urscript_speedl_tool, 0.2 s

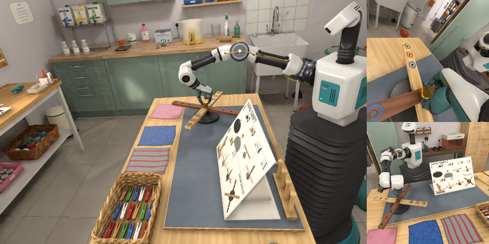R 66 652 1291, 2 100 0, 96 -2 28, 14, tips 14 27 124, 15 68 125, 7 43 67, -10 40 59, -21 40 54. Base. Camera 770, -5 51 86, 100 10 0

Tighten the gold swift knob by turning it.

speedl(in_tool([0.000, 0.000, 0.000, -0.01, 0.03, 2.10]), a=5)
rq_move(255)
set_thumb([0.000, 0.000, 0.000])
set_index([0.000, 0.000, 0.000])
set_middle([0.000, 0.000, -0.012])
set_ring([0.000, 0.002, -0.008])
set_little([-0.001, 0.003, -0.005])
set_base([0.000, 0.000, 0.00])
